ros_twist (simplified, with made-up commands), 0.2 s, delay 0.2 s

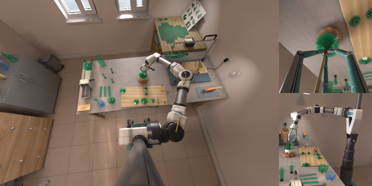R 711 -103 170, 25 14 -96, -53 85 -1, 14, tips 0 -13 199, 11 7 199, -12 7 200. Base. Camera 46 -11 1151, 37 -2 -93, -7 -100 0

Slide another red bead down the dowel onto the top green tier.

twist: {linear: {x: 0.002, y: 0.000, z: 0.000}, angular: {x: 0.00, y: 0.00, z: 0.00}}
gripper: {position: 0.020}
thumb: {thumb_x: 0.000, thumb_y: -0.009, thumb_z: 0.002}
index: {index_x: 0.010, index_y: 0.006, index_z: 0.000}
middle: {middle_x: -0.007, middle_y: 0.003, middle_z: 0.001}
cmd_vel: {linear: {x: 0.000, y: 0.000}, angular: {z: 0.00}}
